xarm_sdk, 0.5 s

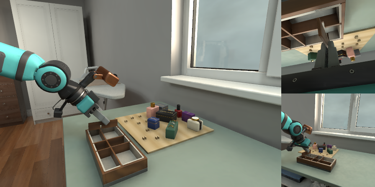R 688 88 78, 61 15 -78, -23 97 0, 3. Camera 685 -451 297, 24 94 -23, 97 -26 -3
arm.set_servo_cartesian([688.5, 88.2, 77.7, 179.6, 38.8, -167.0])
arm.set_gripper_position(23)

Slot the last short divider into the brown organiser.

arm.set_servo_cartesian([687.4, 87.2, 72.5, 179.8, 39.1, -167.2])
arm.set_gripper_position(0)
